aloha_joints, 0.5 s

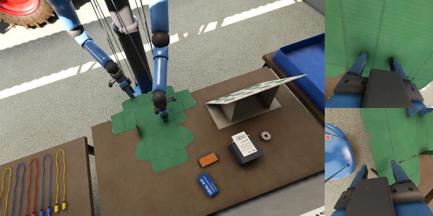R joints -27 -35 107 -1 -40 -62, 283 -112 833, 48 24 -85, 88 -6 48, 70. L joints -22 20 56 0 -77 -67, 504 39 815, 0 0 -100, -100 -1 0, 70. Torso joints 811. Base. Camera 912 1 1717, -45 5 -89, 31 94 -11
[-0.393, 0.353, 0.982, 0.000, -1.337, -1.166, 0.74, -0.479, -0.615, 1.864, -0.016, -0.689, -1.087, 0.74, 0.811, 0.000, 0.000, 0.000]

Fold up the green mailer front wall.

[-0.391, 0.371, 0.919, 0.000, -1.294, -1.167, 0.74, -0.456, -0.572, 1.755, 0.007, -0.628, -1.124, 0.74, 0.810, 0.000, 0.000, 0.000]
